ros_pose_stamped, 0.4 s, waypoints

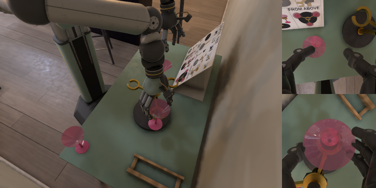R 685 -54 233, 33 -10 -94, -29 -96 1, 80, tips 0 -51 146, 23 46 147, 0 47 147, -23 38 147. L 518 202 303, 30 -2 -95, 21 -97 9, 50, tips 0 35 145, 23 -99 132, 0 -33 146, -23 -102 129. Base. Camera 869 -332 761, -42 42 -80, 69 72 1
right_pose: {position: {x: 0.6846, y: -0.0539, z: 0.2329}, orientation: {x: 0.974, y: -0.143, z: 0.172, w: 0.028}}
right_gripper: {position: 0.0804}
right_thumb: {thumb_x: 0.0000, thumb_y: -0.0510, thumb_z: 0.1455}
right_index: {index_x: 0.0230, index_y: 0.0464, index_z: 0.1470}
right_middle: {middle_x: 0.0000, middle_y: 0.0471, middle_z: 0.1466}
right_ring: {ring_x: -0.0230, ring_y: 0.0376, ring_z: 0.1468}
left_pose: {position: {x: 0.5185, y: 0.2019, z: 0.3026}, orientation: {x: 0.982, y: 0.110, z: 0.150, w: 0.028}}
left_gripper: {position: 0.0500}
left_thumb: {thumb_x: 0.0000, thumb_y: 0.0350, thumb_z: 0.1446}
left_index: {index_x: 0.0230, index_y: -0.0990, index_z: 0.1324}
left_middle: {middle_x: 0.0000, middle_y: -0.0327, middle_z: 0.1464}
left_ring: {ring_x: -0.0230, ring_y: -0.1025, ring_z: 0.1290}
base: {forward: 0.0000, left: 0.0000, turn_left: 0.000}

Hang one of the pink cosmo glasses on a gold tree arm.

right_pose: {position: {x: 0.6846, y: -0.0543, z: 0.2320}, orientation: {x: 0.974, y: -0.143, z: 0.171, w: 0.029}}
right_gripper: {position: 0.0828}
right_thumb: {thumb_x: 0.0000, thumb_y: -0.0522, thumb_z: 0.1455}
right_index: {index_x: 0.0230, index_y: 0.0475, index_z: 0.1470}
right_middle: {middle_x: 0.0000, middle_y: 0.0481, middle_z: 0.1466}
right_ring: {ring_x: -0.0230, ring_y: 0.0378, ring_z: 0.1467}
left_pose: {position: {x: 0.5187, y: 0.2020, z: 0.3025}, orientation: {x: 0.982, y: 0.110, z: 0.151, w: 0.028}}
left_gripper: {position: 0.0497}
left_thumb: {thumb_x: 0.0000, thumb_y: 0.0354, thumb_z: 0.1446}
left_index: {index_x: 0.0230, index_y: -0.1030, index_z: 0.1285}
left_middle: {middle_x: 0.0000, middle_y: -0.0329, middle_z: 0.1465}
left_ring: {ring_x: -0.0230, ring_y: -0.1018, ring_z: 0.1294}
base: {forward: -0.0001, left: 0.0000, turn_left: 0.000}
